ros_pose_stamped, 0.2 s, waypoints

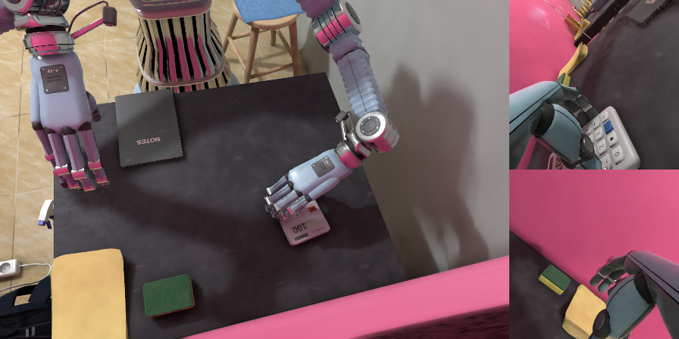R 571 -177 236, 0 0 -100, 100 0 0, 108, tips 16 23 126, 25 155 127, 7 155 127, -11 156 122, -28 156 103. L 659 192 19, 12 2 -99, -20 98 0, 97, tips 16 -32 128, 25 -145 128, 6 -146 127, -11 -145 122, -28 -144 107. Camera 898 -11 774, -39 16 -91, 23 97 7
right_pose: {position: {x: 0.5711, y: -0.1768, z: 0.2361}, orientation: {x: -0.707, y: -0.707, z: 0.000, w: 0.000}}
right_gripper: {position: 0.1080}
right_thumb: {thumb_x: 0.0161, thumb_y: 0.0228, thumb_z: 0.1263}
right_index: {index_x: 0.0249, index_y: 0.1553, index_z: 0.1273}
right_middle: {middle_x: 0.0065, middle_y: 0.1551, middle_z: 0.1273}
right_ring: {ring_x: -0.0114, ring_y: 0.1558, ring_z: 0.1225}
right_little: {little_x: -0.0280, little_y: 0.1559, little_z: 0.1030}
left_pose: {position: {x: 0.6590, y: 0.1921, z: 0.0187}, orientation: {x: -0.103, y: 0.993, z: 0.005, w: 0.062}}
left_gripper: {position: 0.0972}
left_thumb: {thumb_x: 0.0156, thumb_y: -0.0318, thumb_z: 0.1279}
left_index: {index_x: 0.0246, index_y: -0.1450, index_z: 0.1276}
left_middle: {middle_x: 0.0065, middle_y: -0.1460, middle_z: 0.1272}
left_ring: {ring_x: -0.0114, ring_y: -0.1454, ring_z: 0.1223}
left_little: {little_x: -0.0277, little_y: -0.1439, little_z: 0.1065}

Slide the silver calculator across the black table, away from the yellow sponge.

right_pose: {position: {x: 0.5716, y: -0.1766, z: 0.2359}, orientation: {x: -0.707, y: -0.707, z: 0.000, w: 0.000}}
left_pose: {position: {x: 0.6641, y: 0.2213, z: 0.0163}, orientation: {x: -0.113, y: 0.992, z: 0.005, w: 0.061}}
left_gripper: {position: 0.0819}
left_thumb: {thumb_x: 0.0159, thumb_y: -0.0408, thumb_z: 0.1305}
left_index: {index_x: 0.0249, index_y: -0.1393, index_z: 0.1290}
left_middle: {middle_x: 0.0065, middle_y: -0.1408, middle_z: 0.1279}
left_ring: {ring_x: -0.0113, ring_y: -0.1428, ring_z: 0.1231}
left_little: {little_x: -0.0277, little_y: -0.1440, little_z: 0.1062}
